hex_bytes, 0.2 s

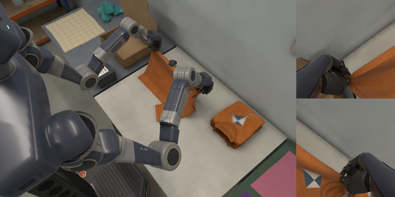R 160 895 625, 0 100 0, 80 0 60, 0, tips 19 46 122, 22 59 126, 4 53 124, -12 50 122, -28 51 109. L -39 894 892, 0 100 0, -80 0 -60, 0, tips 17 -47 121, 22 -60 126, 4 -53 124, -12 -51 122, -28 -53 109. Base. Camera 1046, -7 83 55, 100 8 0

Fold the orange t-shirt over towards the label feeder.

7FD83E73E800800800FFF8008008008008008008008008008008008008008008008017C1743800800800FFF800800800800800800800800800800800800800800800800800800
